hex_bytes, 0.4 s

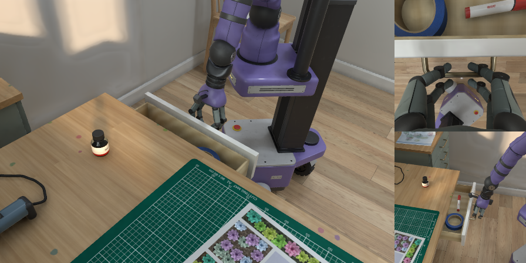R 64 717 834, -14 98 -17, -79 0 62, 30, tips 19 -24 146, 18 22 146, -18 23 146, -18 -23 146. Camera 1373, 4 66 75, 100 -6 0

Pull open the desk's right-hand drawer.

4378097328036F67FCE498098597E880076B7D580076A7D78008947D7
